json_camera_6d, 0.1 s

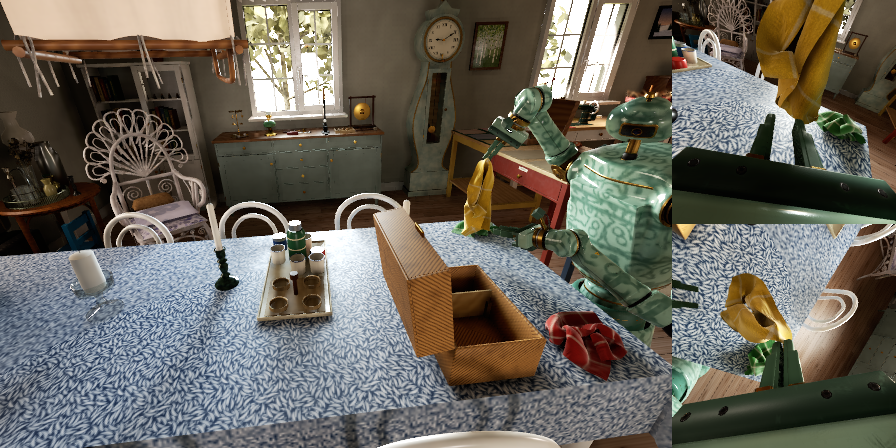R 521 -231 1084, -37 68 63, -75 -62 23, 2. L 555 21 1068, -50 -15 85, 85 -25 46, 24. Base. Camera 683, -3 -90 -44
{"right": {"position": [0.521, -0.231, 1.084], "rotation": [-0.549, 0.389, -0.740, -0.751, -0.619, 0.231], "gripper": 0.002}, "left": {"position": [0.555, 0.021, 1.068], "rotation": [-0.144, -0.956, -0.257, 0.854, -0.251, 0.456], "gripper": 0.024}, "base": [0.000, 0.000, 0.000]}

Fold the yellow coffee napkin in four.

{"right": {"position": [0.518, -0.230, 1.083], "rotation": [-0.606, 0.374, -0.703, -0.716, -0.642, 0.276], "gripper": 0.004}, "left": {"position": [0.546, 0.022, 1.068], "rotation": [-0.137, -0.955, -0.263, 0.857, -0.247, 0.452], "gripper": 0.024}, "base": [0.000, 0.000, 0.000]}
